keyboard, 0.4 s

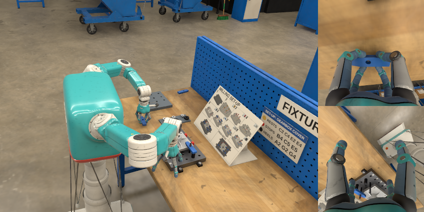R 97 913 968, -1 100 0, -48 0 88, 126, tips 0 -73 123, 72 0 123, 0 72 123, -72 0 123. L -37 1060 1520, 0 100 -1, 87 0 -49, 35, tips 0 24 123, 24 0 122, 0 -24 122, -24 0 123. Base. Camera 1079, 3 53 85, 100 -6 0

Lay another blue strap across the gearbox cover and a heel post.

L> d9 r48 s13 e17 x15 thumb 0 -3 -1 index -4 0 -2 middle 0 4 -2 ring 4 0 -2
